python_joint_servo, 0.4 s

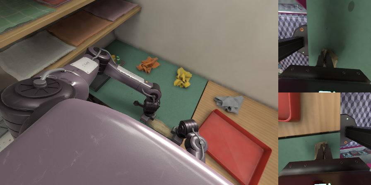R joints -14 2 -20 101 -25 -93 -45, 319 -77 15, -10 0 -99, -99 -1 10, 4. L joints 59 35 -104 99 -64 -25 61, 319 125 16, -10 0 -100, 100 0 -10, 6. Torso joints 854. Base. Head 35 59. Camera 110 39 749, 42 29 -86, 57 -82 0
right.servo_j([-0.238, 0.027, -0.343, 1.756, -0.442, -1.622, -0.793])
right.gripper.move(0.004)
left.servo_j([1.036, 0.608, -1.819, 1.734, -1.121, -0.435, 1.073])
left.gripper.move(0.006)
torso.move(0.854)
base.move(0.000, 0.000, 0.000)
head.move(0.608, 1.037)

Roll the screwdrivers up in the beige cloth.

right.servo_j([-0.237, 0.027, -0.342, 1.754, -0.442, -1.622, -0.794])
right.gripper.move(0.040)
left.servo_j([1.036, 0.612, -1.819, 1.737, -1.121, -0.434, 1.073])
left.gripper.move(0.040)
